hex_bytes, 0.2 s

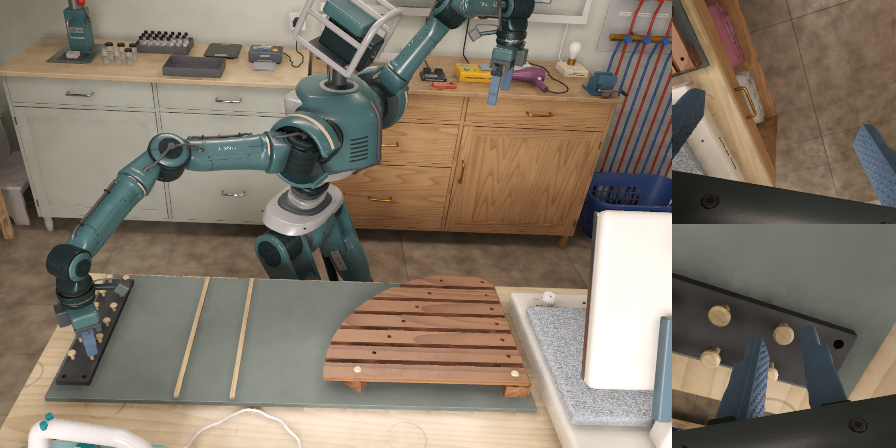R -458 888 866, 0 100 0, 54 0 -84, 25. L 430 501 1388, 0 100 0, 48 0 88, 110. Base. Camera 952, 3 55 84, 100 -5 0

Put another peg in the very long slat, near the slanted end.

7F97FF804800800800C69800800800800800800000800800800
